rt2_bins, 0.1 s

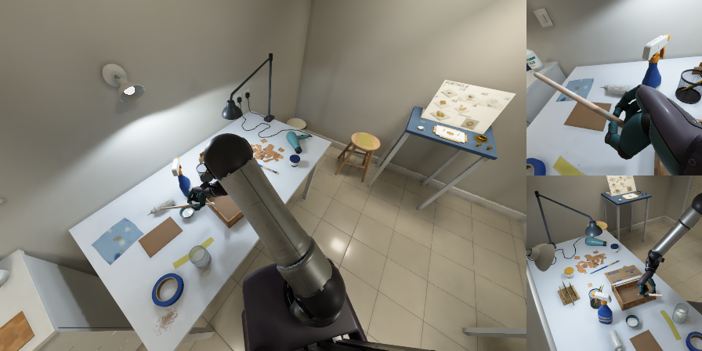R 476 364 169, -41 61 -68, 83 55 0, 0, tips 19 36 106, 19 56 107, 6 45 63, -10 43 55, -22 42 51. Base. Camera 19 139 849, 64 -14 -76, -21 -98 0

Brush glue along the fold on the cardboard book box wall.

0 132 147 126 133 131 128 254 128 128 128 128 128 128 128 128 128 128 128 128 128 128 128 128 128 128
